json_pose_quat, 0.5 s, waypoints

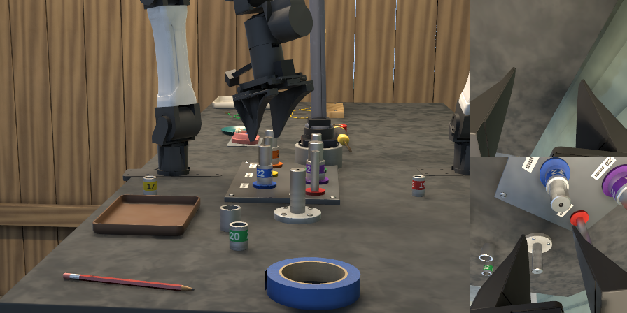R 248 -122 114, 20 17 -96, -62 78 1, 54. L 397 296 112, -1 -1 -100, -3 100 -1, 75. Camera 1616 -162 349, -98 -1 -20, -1 100 0
{"right": {"position": [0.248, -0.122, 0.114], "rotation": [0.124, -0.328, 0.935, 0.047], "gripper": 0.054}, "left": {"position": [0.397, 0.296, 0.112], "rotation": [0.005, 0.015, -1.000, 0.004], "gripper": 0.075}}

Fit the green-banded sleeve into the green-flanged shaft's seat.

{"right": {"position": [0.427, -0.151, 0.100], "rotation": [0.127, -0.284, 0.950, 0.038]}}
